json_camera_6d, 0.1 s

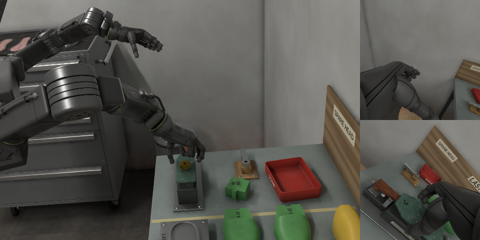R 14 106 1176, 9 88 46, 99 -10 0, 60, tips 13 3 104, 20 76 105, 5 76 105, -9 34 56, -18 33 50. L -104 -228 1412, 59 78 -21, -73 40 -55, 81, tips 13 10 103, 18 -89 104, 3 -89 105, -11 -90 102, -24 -88 86. Base. Camera 1558, -9 -88 -47
{"right": {"position": [0.014, 0.106, 1.176], "rotation": [-0.048, -0.460, 0.887, 0.995, -0.103, 0.000], "gripper": 0.060, "thumb": [0.013, 0.003, 0.104], "index": [0.020, 0.076, 0.105], "middle": [0.005, 0.076, 0.105], "ring": [-0.009, 0.034, 0.056], "little": [-0.018, 0.033, 0.050]}, "left": {"position": [-0.104, -0.228, 1.412], "rotation": [0.349, -0.474, -0.808, -0.732, 0.401, -0.551], "gripper": 0.081, "thumb": [0.013, 0.010, 0.103], "index": [0.018, -0.089, 0.104], "middle": [0.003, -0.089, 0.105], "ring": [-0.011, -0.090, 0.102], "little": [-0.024, -0.088, 0.086]}, "base": [0.000, 0.000, 0.000]}

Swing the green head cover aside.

{"right": {"position": [0.015, 0.111, 1.182], "rotation": [0.007, -0.466, 0.885, 0.996, -0.077, -0.048], "gripper": 0.060, "thumb": [0.013, 0.003, 0.104], "index": [0.020, 0.076, 0.105], "middle": [0.005, 0.076, 0.105], "ring": [-0.008, 0.034, 0.055], "little": [-0.018, 0.033, 0.049]}, "left": {"position": [-0.104, -0.228, 1.412], "rotation": [0.347, -0.474, -0.809, -0.733, 0.401, -0.550], "gripper": 0.081, "thumb": [0.013, 0.010, 0.103], "index": [0.018, -0.089, 0.104], "middle": [0.003, -0.089, 0.105], "ring": [-0.011, -0.090, 0.102], "little": [-0.024, -0.088, 0.086]}, "base": [0.000, 0.000, 0.000]}
